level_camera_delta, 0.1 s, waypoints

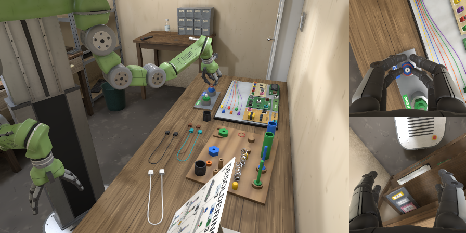R -414 633 556, 0 100 0, 78 0 63, 126, tips 18 -74 147, 18 74 147, -18 74 147, -18 -74 147. L 205 535 1280, 28 91 31, 75 0 -66, 4, tips 18 11 144, 18 -9 144, -18 -17 147, -18 17 147. Base. Camera 1427, -1 51 86, 100 3 0

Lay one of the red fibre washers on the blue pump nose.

R500500499500500500500 L501506500500500500501t500500500i500500501m500509497r500492497 B500500500
